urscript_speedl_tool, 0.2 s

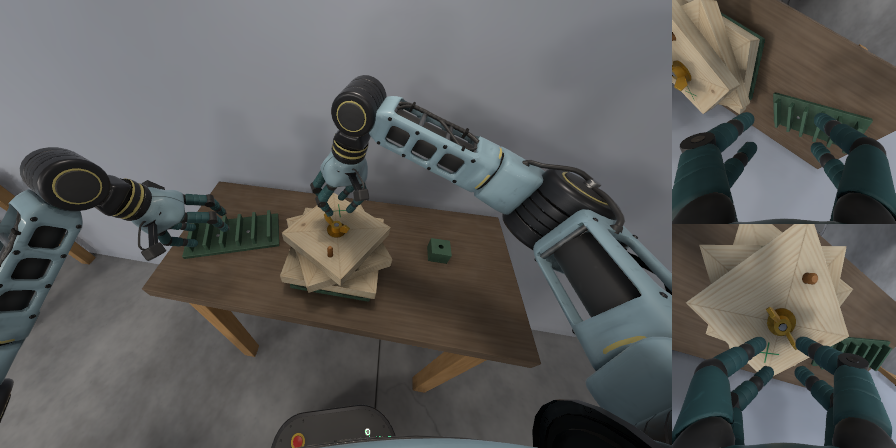R 1 397 390, -15 99 7, -94 -12 -33, 29, tips 19 -26 131, 19 20 131, -19 20 131, -19 -20 131. L -264 404 330, 33 87 36, -89 41 -19, 61, tips 19 39 131, 19 -39 131, -19 -39 131, -19 39 131. Base. Head -6 50. Camera 603, 0 77 64, 100 0 0

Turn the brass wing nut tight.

speedl(in_tool([0.041, 0.019, 0.027, 0.22, 0.35, -1.38]), a=5) # right
rq_move(200) # right
set_thumb([0.000, 0.021, -0.001]) # right
set_index([0.000, 0.000, -0.001]) # right
set_middle([0.000, 0.000, -0.001]) # right
set_ring([0.000, 0.000, -0.001]) # right
speedl(in_tool([0.000, 0.000, 0.000, 0.00, 0.00, 0.00]), a=5) # left
rq_move(113) # left
set_thumb([0.000, 0.000, 0.000]) # left
set_index([0.000, 0.000, 0.000]) # left
set_middle([0.000, 0.000, 0.000]) # left
set_ring([0.000, 0.000, 0.000]) # left
set_base([0.000, 0.000, 0.00])
set_head([0.00, 0.00])
